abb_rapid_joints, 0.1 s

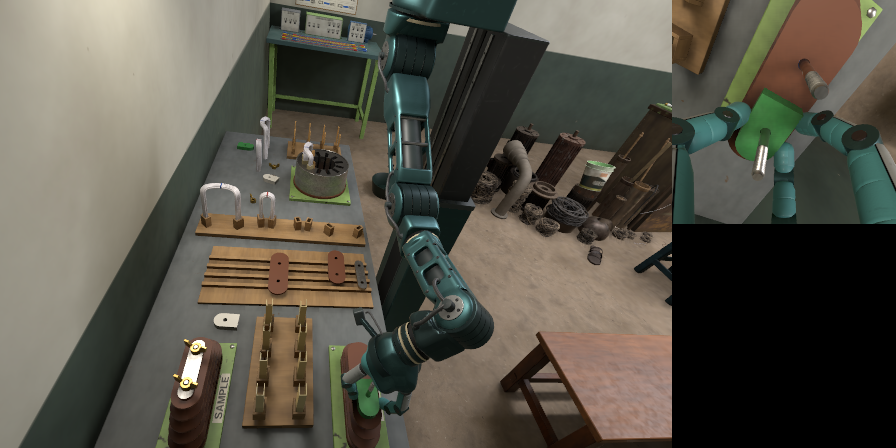R joints -94 47 52 -40 -97 -95, 109 543 96, 0 0 -100, -100 -7 0, 35, tips 0 -40 153, 17 10 154, -16 9 153. Torso joints 710. Base. Camera 284 804 699, -12 -76 -64, -99 2 16
MoveAbsJ [-94.3,47.4,51.9,-40.2,-97.2,-95.5], vmax, fine, tool0;
g_MoveTo 35.2;
Set_thumb [0.0,-40.0,153.1];
Set_index [16.7,9.7,153.8];
Set_middle [-15.9,9.2,152.8];
Set_torso [710.4];
Set_base [0.0,0.0,0.0];

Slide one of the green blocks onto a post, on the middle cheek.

MoveAbsJ [-94.3,47.3,52.0,-40.2,-97.2,-95.5], vmax, fine, tool0;
g_MoveTo 45.0;
Set_thumb [0.0,-48.9,154.1];
Set_index [19.7,10.6,153.8];
Set_middle [-18.8,11.1,152.8];
